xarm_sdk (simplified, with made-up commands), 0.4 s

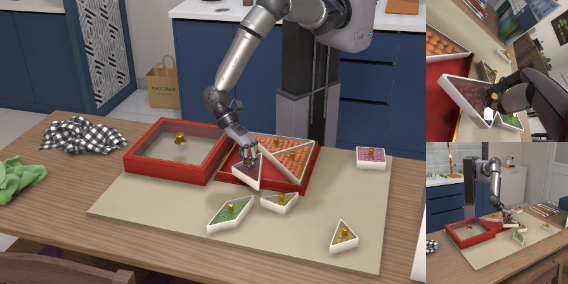R 232 -590 106, 9 1 -100, 99 12 9, 6, tips 12 27 105, 20 45 106, 5 47 105, -8 36 47. Base. Camera 1122 -1307 852, -71 48 -51, 59 81 -6
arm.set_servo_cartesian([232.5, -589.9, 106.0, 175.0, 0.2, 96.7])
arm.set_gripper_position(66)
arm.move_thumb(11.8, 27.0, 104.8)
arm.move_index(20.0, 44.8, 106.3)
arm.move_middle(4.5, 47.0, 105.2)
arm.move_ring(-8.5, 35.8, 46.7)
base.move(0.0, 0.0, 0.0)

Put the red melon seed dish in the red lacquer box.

arm.set_servo_cartesian([164.0, -569.9, 98.8, 174.8, -0.4, 124.3])
arm.set_gripper_position(0)
arm.move_thumb(13.4, 39.3, 100.8)
arm.move_index(18.3, 38.1, 103.9)
arm.move_middle(4.5, 42.4, 103.1)
arm.move_ring(-8.5, 35.8, 46.6)
base.move(0.0, -0.1, 0.0)
